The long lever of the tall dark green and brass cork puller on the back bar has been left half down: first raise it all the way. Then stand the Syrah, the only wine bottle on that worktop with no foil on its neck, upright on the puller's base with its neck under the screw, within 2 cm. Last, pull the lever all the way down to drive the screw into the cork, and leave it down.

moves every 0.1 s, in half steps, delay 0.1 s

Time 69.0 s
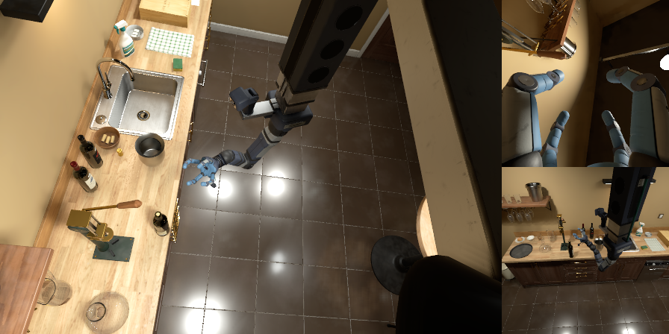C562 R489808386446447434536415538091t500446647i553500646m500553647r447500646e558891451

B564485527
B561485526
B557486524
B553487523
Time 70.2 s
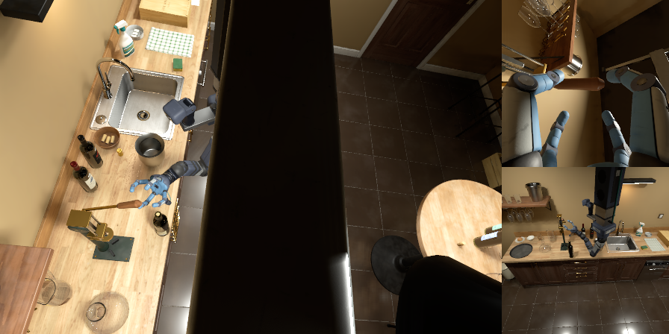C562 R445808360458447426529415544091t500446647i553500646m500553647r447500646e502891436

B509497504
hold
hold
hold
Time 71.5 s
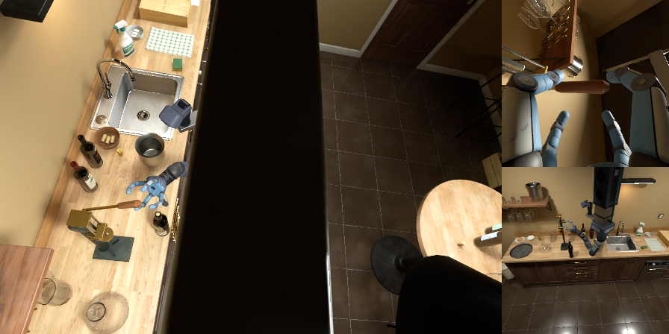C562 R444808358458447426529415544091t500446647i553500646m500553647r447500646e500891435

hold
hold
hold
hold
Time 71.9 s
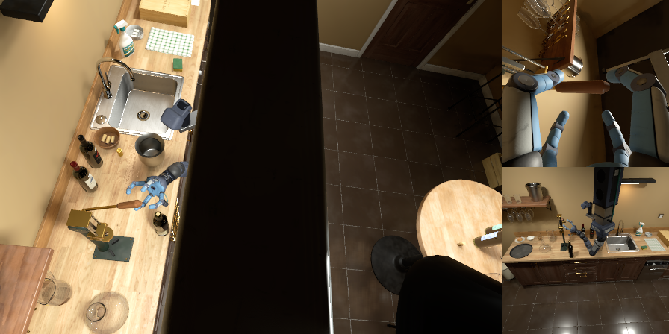C562 R444808358458447426529415544091t500446647i553500646m500553647r447500646e500891435

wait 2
R487490490t500503500i497500500m500498500r503500500
R476480478t500506500i494500500m500494500r506500500
R469472468501500502500t500509500i491500500m500491500r509500500
R468472464t500510500i489500500m500489500r511500500
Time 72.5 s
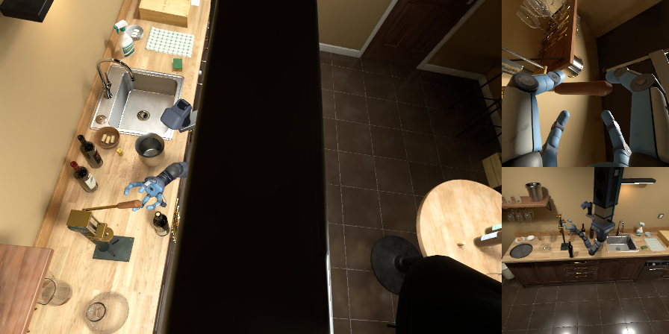C562 R441805355459447426529415544083t500451647i550500646m500550647r450500646e495889431

R471472464t500511500i489500500m500488500r511500500
R479476468t500511500i488500500m500488500r512500500
R485480474t500511500i488500500m500488500r512500500
R489484478t500511500i488500500m500488500r512500500
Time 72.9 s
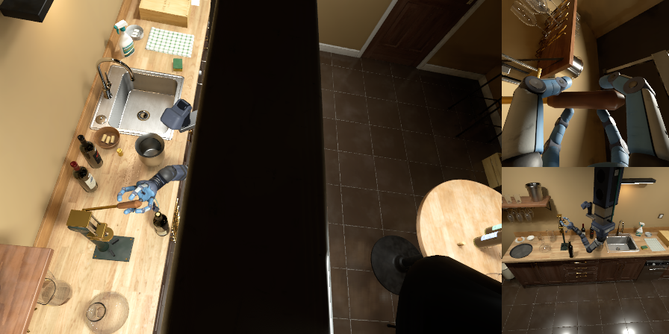C562 R435800348459447426530415544056t500464647i536500647m500536647r464500647e489884424

R493492488t500511500i488500500m500488500r512500500
Rt500511500i488500500m500488500r512500500
Rt500511500i488500500m500488500r512500500
Rt500502499i497500499m500496498r503500499
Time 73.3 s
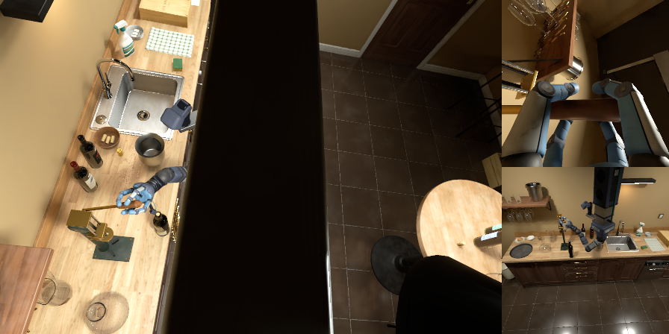C562 R434798346459447426530415544028t500478647i522500647m500522647r478500647e488883423

Rt500509496i487500494m500486493r513500494
Rt500503500i497500500m500497500r503500500
Rm500499502r502500501
Rt500499501i502500501m500501501r498500501
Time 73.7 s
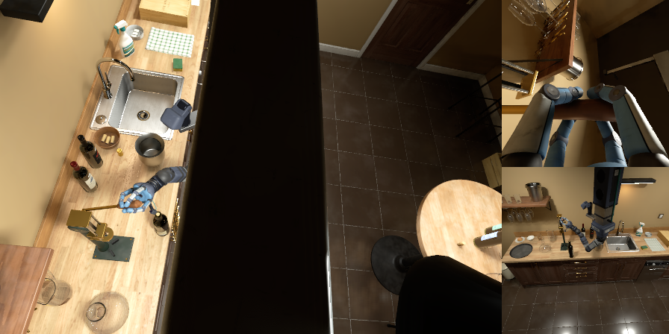C562 R434798346459448426529415544015t500484646i515500646m500515646r485500646e488883423

Rt500507495i489500493m500489493r511500493
R498498501t500512492i483500489m500483489r517500489
R494492502499502496500t500506497i492500496m501492496r508500496
R488482504498502491500t500505498i495502498m501494497r507500497
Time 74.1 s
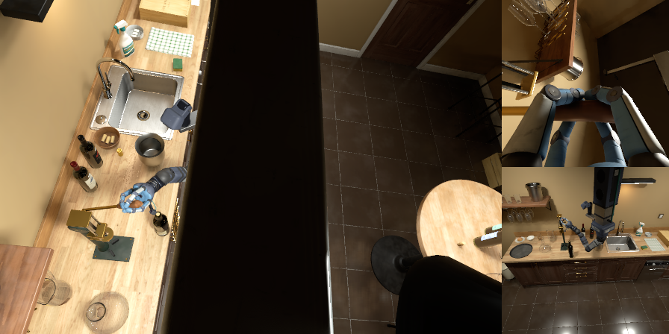C562 R433798345458448426528415544005t500488643i508498641m500509642r492500641e487882422

R480472507496502485500t500507497i493502497m500492496r508501496
R469462508496502481500t500510494i490502494m500488492r511501493
R462456509498502477500t500511493i487502492m499485490r513501491
R453452510497502472500t500512493i485503491m499483489r516501490
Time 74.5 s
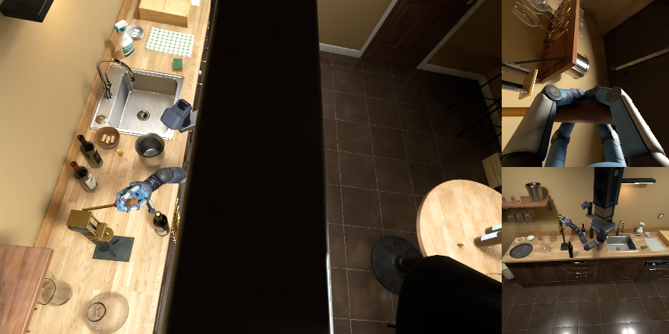C562 R428792345451453427517412545004t500488643i507498641m501508641r493499641e482877418

R444448512496502468500t500512493i485503490m499483488r516501489
R437448512497502465500t500513493i485503491m499482488r517501489
R431450511497502465500
R430456513497504462500
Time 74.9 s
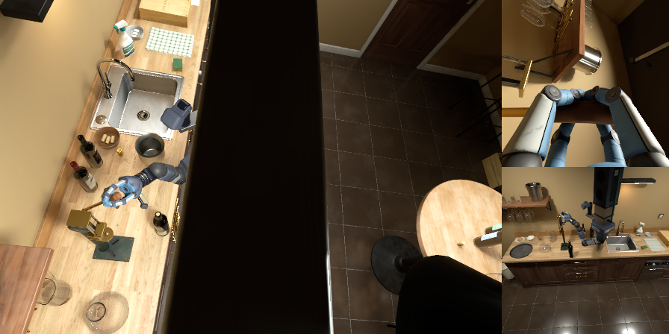C562 R415782346440464429496412548003t500489643i507498641m500507641r494499641e471865412

R427460512497504462500m499481487r517501488
R424466512498502464500i485504491r518501488
R422470513498502464500
R420476512497504462500
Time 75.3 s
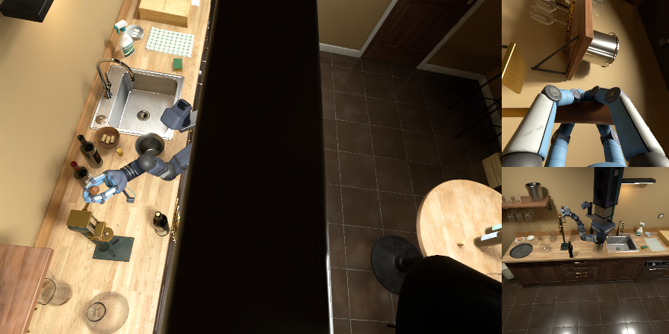C562 R400776347431480430474417550003t500489643i507498641m500507641r494498641e459849411

R420482512497504462500m499480486r518501487
R420486512498502464500t500513493
R420492512499502466500i486505492r519501487
R422496513499504466500
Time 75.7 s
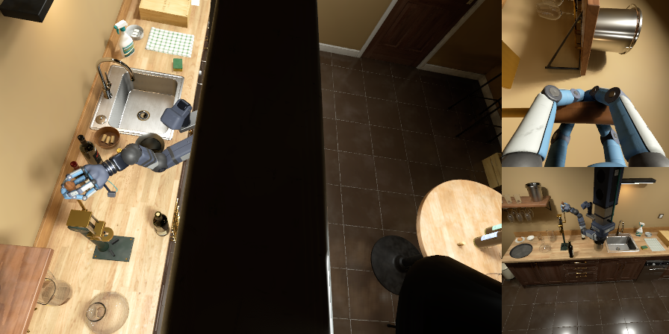C562 R384774348427498432454428552003t500488643i507498642m500507641r494498641e450831414

R430500513499504468500
R435504513499502471500m499479485r519501486
R442506513499502476500
R448506511500502477500
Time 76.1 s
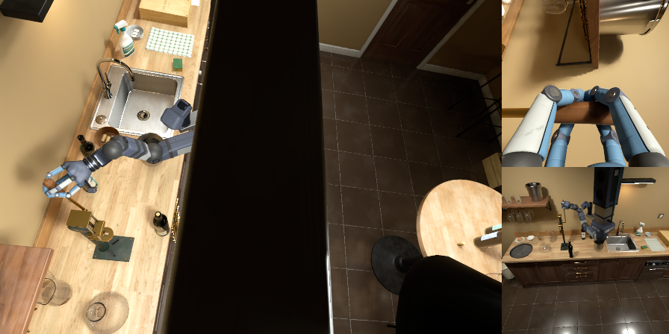C562 R370776349427512433441440554002t500488644i507498642m500507641r494498641e446818417

R458506511500502480500
R466506511501500484500t500513493m500482488r520501485
R471506511500500487500
R478504511500500490500
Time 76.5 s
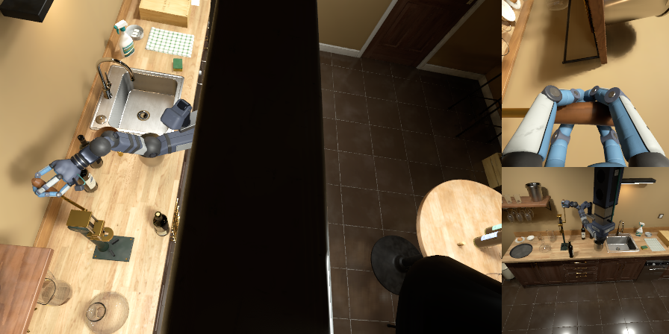C562 R364777349428521433434447554003t500489644i507498642m501507642r495498641e445808419

R484504512i485505491m499482488r516502490
Rm499483489r515502490
Rt500512494i486505492r515502491
Rt500511494m499484490
Rt500508496i490503495m499488493r511501494
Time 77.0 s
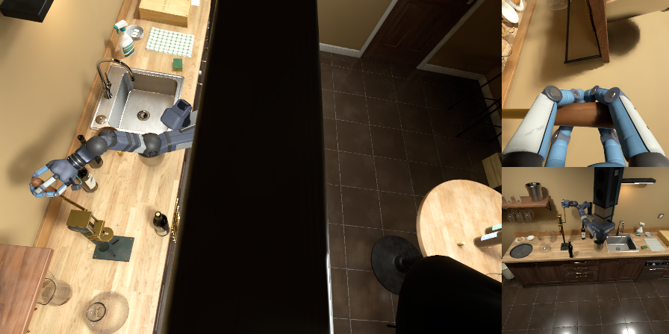C562 R363777349429522434434448554003t500488644i508498643m501507642r494498642e445806419

R494502515t500503498i496501498m500496497r504500497
R496502515500500500500t500500499i500500499m500500499r500500499
R496500515498500501500t500500499i500501499r499500499
R499500516498500501500t500501499i500502499m499501500r499501500
R501500514t500501499r499501500
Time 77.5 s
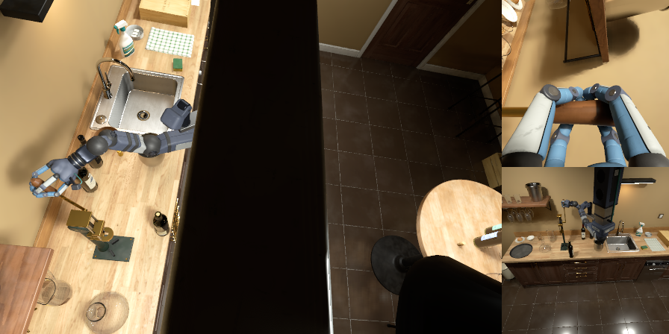C562 R363777350428521434434448555009t500484645i511495643m502508642r493498641e445808420

R502500516501500502500t500500498i501503499m499503500r497501500
R504498515500500503500t500495499i508504501m499509502r491501502
R504498515t500490500i515505502m499515503r485501504
R502498513501498502500t500486500i521505502m499518503r482501504
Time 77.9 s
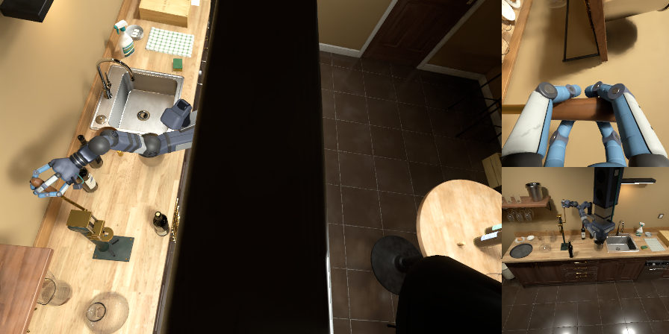C562 R364777351427520434436447555025t500476646i519497644m500517644r485499643e445809420

R503498510501498502500t500484500i523506502m500517503r482501503
R503498508500500503500t500483499i523505500m500515501r484501501
R505498506t500485499i514501500m500514501r485501501
R514494512500498500500t500492500i507498500m500513500r486500500
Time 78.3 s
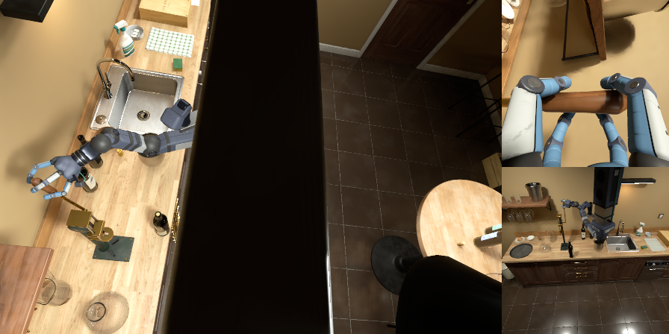C562 R365777353427519434436446555065t500455645i545503646m500536646r464500646e445810421

R526490521t500495501i504497501m500513500r487500500
R531490529t500494501i506498501m500512500r488500500
R533492531498500501500t500492501i509499500m500512500r488500500
R525492526489502506500t500490500i511500500m500512500r488500500
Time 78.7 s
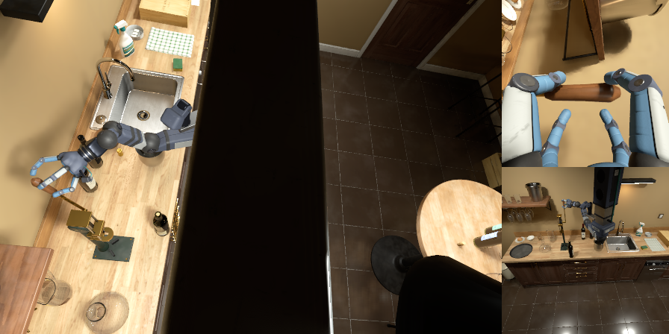C562 R371774358427518434436446555088t500447646i551500647m500551647r449500646e443810425

R520490517479504508500t500490500i511500500m500512500r488500500
R524488509470504510500t500489500i511500500m500512500r488500500
R535490504466500511500t500489500i511500500m500512500r488500500
R548496497463498510500t500489500i512500500m500512500r489500500
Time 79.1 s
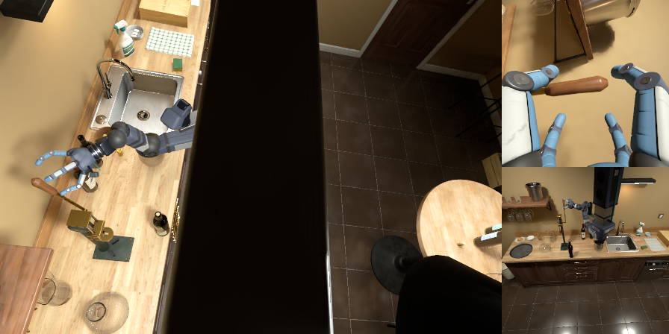C562 R377772361425500434441454566116t500434646i565500647m500565647r435500647e444825425

R558500491460496507500t500490500i512500500m500511500r489500500
R569506486461494504500t500489500i512500500m500511500r489500500
R575512484462492503500t500491501i511500500m500511500r489500500
R580518483462490499500t500490500i510500500m500510500r490500500
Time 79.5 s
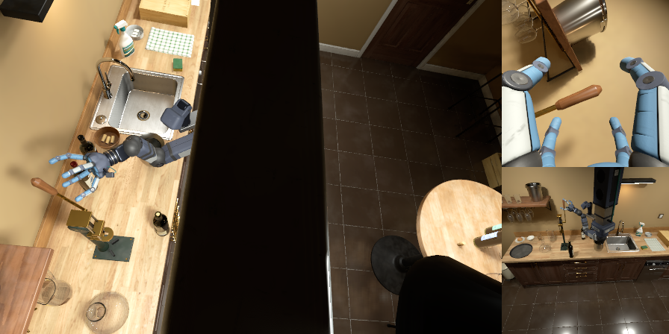C562 R391772359428479433439472574145t500419647i580500647m500580647r420500647e452844420

R581522482464488495500t500494500
R584528480465486493500i502500500m500502500
R584532480466484491500
R586538481468484487500
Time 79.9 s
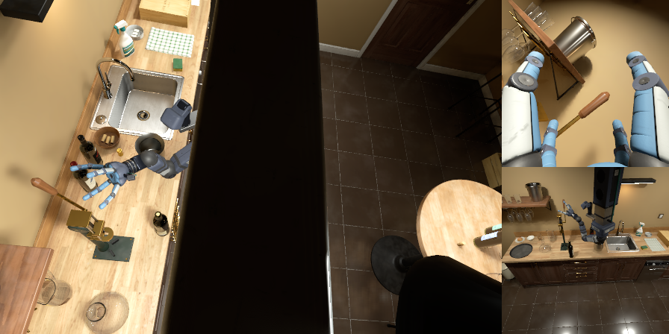C562 R409777355434465434430495572150t500413647i586500647m500586647r414500647e466861414

R584542482471484484500t500501500
R583548481471482481500
R581552482472482479500
R580558483475482476500
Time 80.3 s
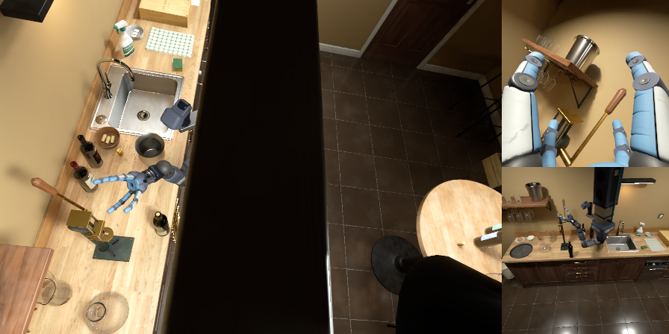C562 R427787351437460433423520560150t500414647i586500647m500586647r414500647e483874411

R578562484479482476500
R575568484483482473500
R575572484485484469500
R574578485487484470500
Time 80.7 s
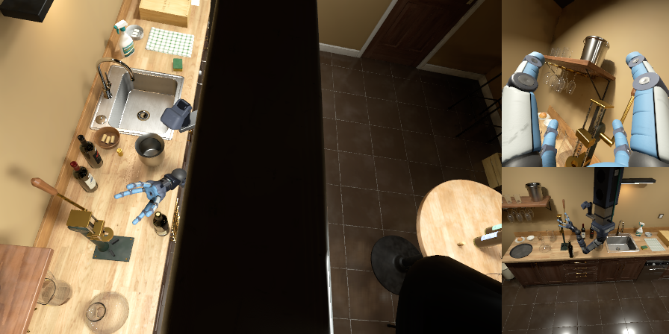C562 R444802348438463430422544545150t500414647i586500647m500586647r414500647e501884414

R569582486490484470500
R566584488495486469500
R566586488497486470500
R564588492500488473500
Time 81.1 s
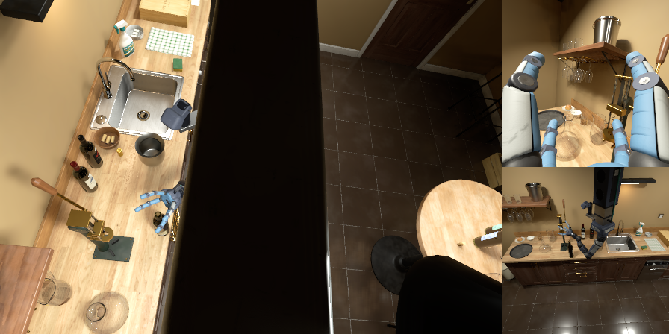C562 R459820345440473425430563534150t500414647i586500647m500586647r414500647e515891423

R560590497503490473500
R559590499505490474500
R556592501508490474500
R554594505509492476500
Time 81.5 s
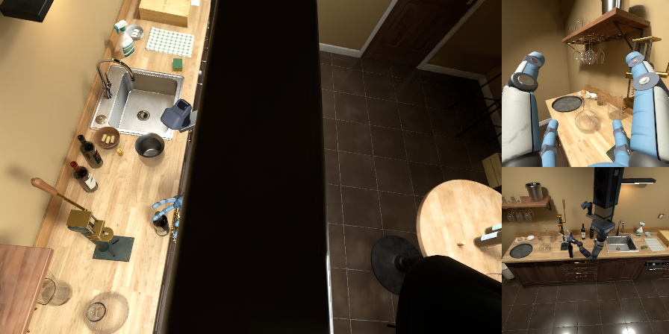C562 R471840345442487420441574531150t500414647i586500647m500586647r414500647e523895435

R553594511512496479500
R549596516514498482500
R543598521515498484500
R536598528515500486500
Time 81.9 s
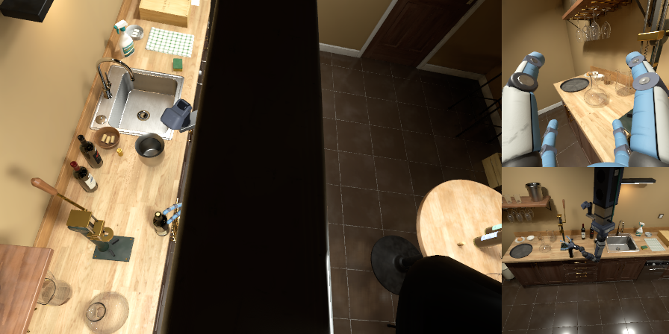C562 R482861348443503418451579537150t500414647i586500647m500586647r414500647e525896447

R531596535516502488500
R519596543517508492500
R507594550516512498500
R489584556514516505500
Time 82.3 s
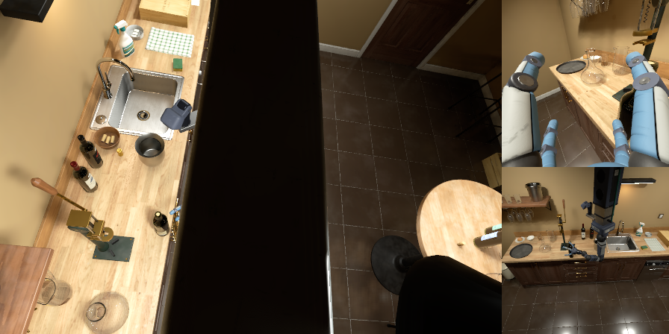C562 R487882357439515422457576548150t500414647i586500647m500586647r414500647e521896459

R474570559510520510500
R462546553502522513500
R456526545496522515500
R456512535495520514500
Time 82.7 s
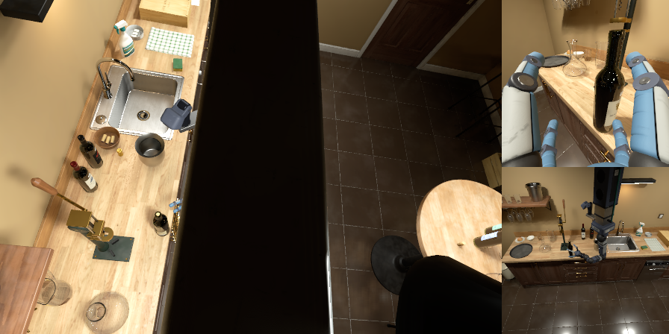C562 R479893369427510432458571556150t500414647i586500647m500586647r414500647e517895466

R463504527494518512500
R470500520493514510500
R476498515493510508500
R486498508495506504500
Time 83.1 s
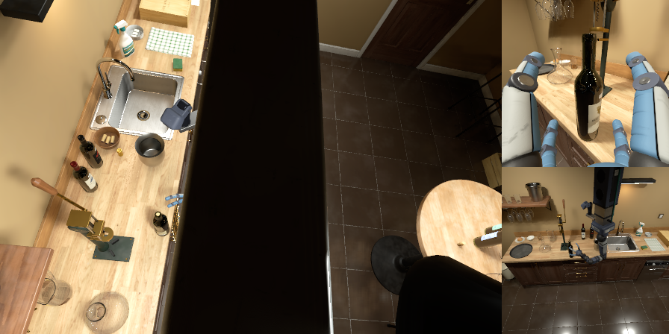C562 R472893374420501440459571557150t500414647i586500647m500586647r414500647e517895467

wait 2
R500500500
hold
R500508500e500508500
R500524500e500524500
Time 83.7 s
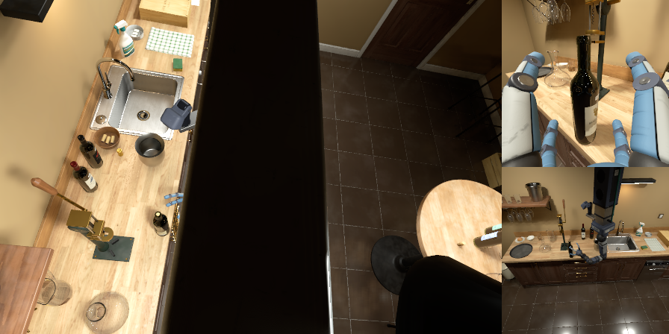C562 R471893374419500441459571557150t500414647i586500647m500586647r414500647e518895467

R500540500e500538500
R500550500e500544500
R500552500e500544500
R500546500e500542500
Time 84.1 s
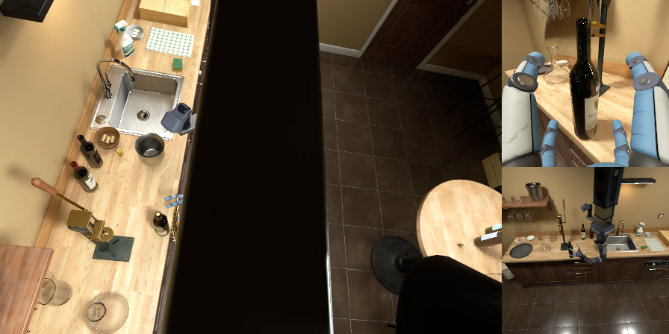C562 R471902374419500441459571557150t500414647i586500647m500586647r414500647e518904467

R500542500e500542500
R500542500e500542500
R500542500e500542500
R500534500e500542500
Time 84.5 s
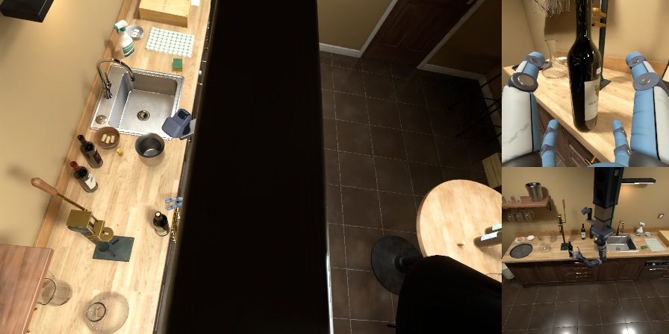C562 R471911374419500441459571557150t500414647i586500647m500586647r414500647e518913467

R500520500e500534500
hold
hold
hold
